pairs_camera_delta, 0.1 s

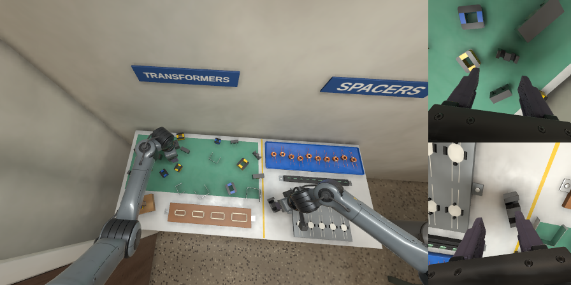R 311 272 810, 0 36 93, -95 30 -11, 49. L -205 56 904, -2 35 94, -38 -87 31, 64. Base. Head 0 69. Camera 1733, 0 -36 -93

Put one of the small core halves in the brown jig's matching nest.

R: position x=-17 y=+15 z=+11 rotation rx=+0.0 ry=-0.9 rz=-2.3 | L: position x=-18 y=+11 z=+15 rotation rx=-0.5 ry=+3.6 rz=+5.1 | base forward=+0 left=+0 turn_left=+0.0
